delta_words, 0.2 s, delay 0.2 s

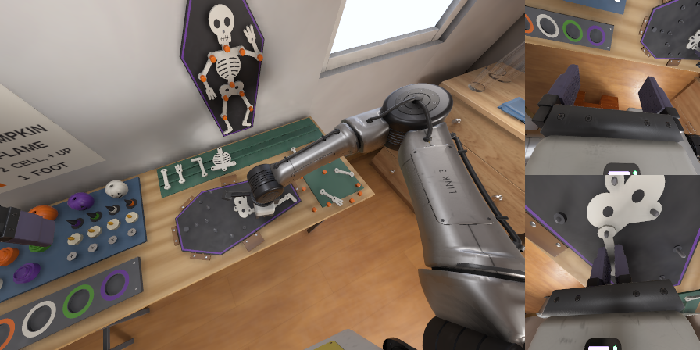R -6 554 188, -6 100 -2, -18 1 98, 11. L -371 265 31, 0 100 0, 91 0 41, 94. Camera 584, 0 87 49, 100 0 0

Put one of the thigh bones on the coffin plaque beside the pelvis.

R down 1 tipaway 0 open 15 L right 0
